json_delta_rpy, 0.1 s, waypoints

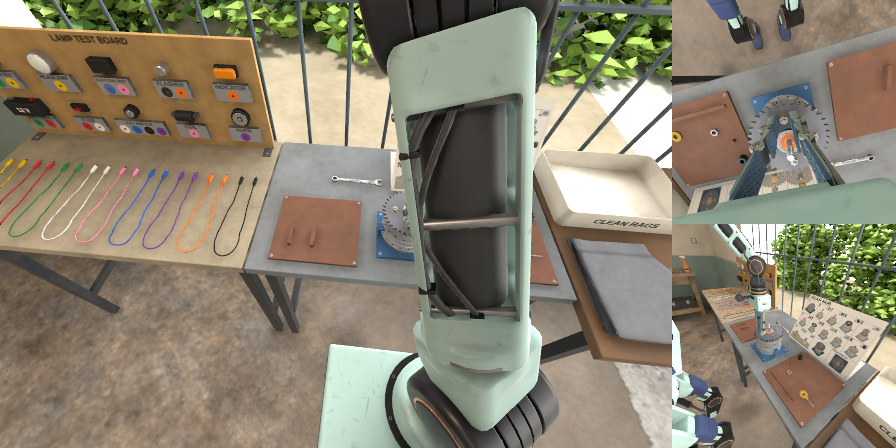R 425 -4 137, 0 1 -100, 0 100 1, 22. Base. Camera -8 143 711, 57 6 -82, 11 -99 0

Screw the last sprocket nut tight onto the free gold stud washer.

{"arm": {"position": {"x": -0.2, "y": 2.0, "z": 0.0}, "rotation": {"roll": 0.0, "pitch": 0.0, "yaw": 20.5}}, "base": {"forward": 0.0, "left": 0.1, "turn_left": 0.0}}
